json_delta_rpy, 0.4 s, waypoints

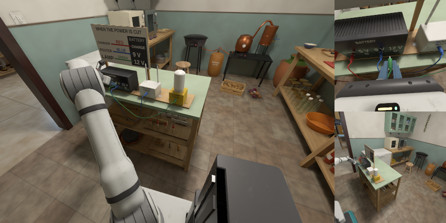R 505 -607 938, -10 -71 -69, -99 14 -1, 12. Base. Head -75 40. Camera -54 68 1369, 20 -74 -64, -97 -26 0

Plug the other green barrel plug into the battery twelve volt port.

{"arm": {"position": {"x": -4.8, "y": -5.4, "z": -8.0}, "grip": 0.00}, "head": {"pan": 0.2, "tilt": 0.0}}
